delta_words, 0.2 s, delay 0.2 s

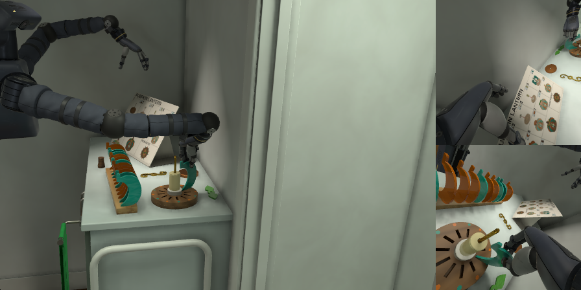R -82 518 1483, 7 98 18, -69 -8 72, 5, tips 14 36 124, 24 55 126, 6 56 125, -10 43 56, -22 42 51. L -386 230 1985, 1 100 0, -100 1 4, 96, tips 15 12 123, 21 -106 124, 4 -106 125, -13 -107 122, -28 -104 102. Base. Camera 1592, 1 28 96, 100 -5 0

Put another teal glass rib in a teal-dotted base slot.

R up 34 near 1 open 6t500498500i500506500m500504500r500497504l501497503 L right 0t500500500r500500500 B500500500
